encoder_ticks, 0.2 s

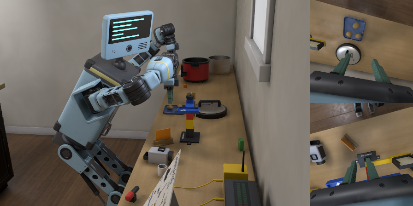R joints 145 39 -85 111 114 -102 75, 433 -158 216, 1 0 -100, -1 100 0, 26. L joints 156 65 -79 115 -67 113 -124, 402 323 300, 21 -1 -98, -1 100 -1, 58. Torso joints 345. Base. Camera 655 -1819 792, -17 93 -33, 99 17 -3
3696,2493,1085,3306,3348,890,2896,26,3824,2783,1144,3355,1291,3330,643,58,345,0,0,2048

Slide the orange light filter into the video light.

3634,2585,1098,3411,3307,900,2695,26,3824,2783,1144,3354,1290,3330,642,58,345,0,0,2048
